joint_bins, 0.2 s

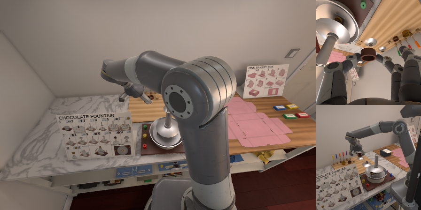R joints -34 19 10 94 -63 86 -4, 558 254 298, 36 -40 -84, 79 61 5, 40, tips 0 -33 176, 30 94 176, 0 31 178, -30 94 176. Torso joints 770. Base. Camera 21 161 782, 70 3 -71, 4 -100 0

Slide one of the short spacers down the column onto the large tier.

132 104 126 147 131 134 123 43 128 128 128 128 128 128 128 128 128 128 128 128 128 128 128 128
